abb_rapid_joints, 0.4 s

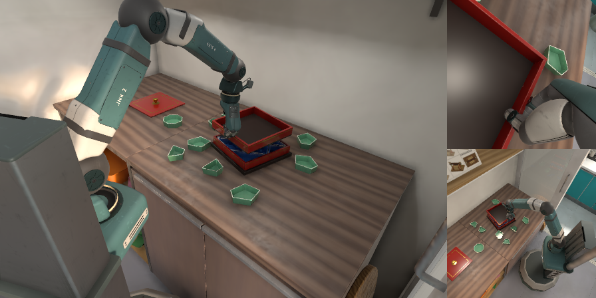R joints 26 31 95 62 117, 531 -205 117, 37 42 -83, -71 -45 -54, 0, tips 37 56 115, 21 57 126, 5 40 64. Torso joints 543. Base. Camera -333 -409 640, 81 20 -56, 25 -97 1
MoveAbsJ [26.1,31.5,94.6,62.3,116.7], vmax, fine, tool0;
g_MoveTo 0.0;
Set_thumb [37.1,56.2,115.3];
Set_index [20.9,57.4,125.8];
Set_middle [5.4,39.9,64.3];
Set_torso [543.5];
Set_base [0.0,0.0,0.0];

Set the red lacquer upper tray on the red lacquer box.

MoveAbsJ [26.2,31.6,95.3,60.6,117.3], vmax, fine, tool0;
Set_thumb [24.0,73.5,105.2];
Set_index [21.4,46.2,122.1];
Set_middle [5.4,39.9,64.2];
